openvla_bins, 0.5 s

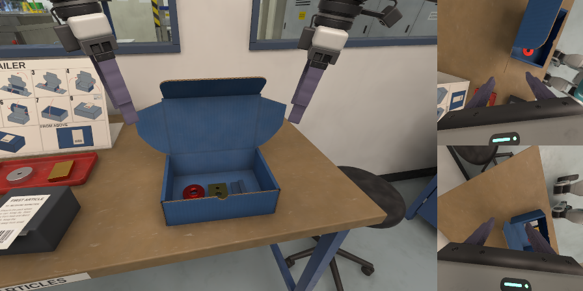R 181 -88 463, -14 77 62, -35 55 -76, 88. L -197 -76 415, 11 78 61, 59 44 -68, 88. Base. Head 2 34. Camera 392, 0 -83 -56

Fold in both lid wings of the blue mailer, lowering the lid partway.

106 141 135 128 128 128 175 146 150 142 137 127 130 175 128 128 128 128 128
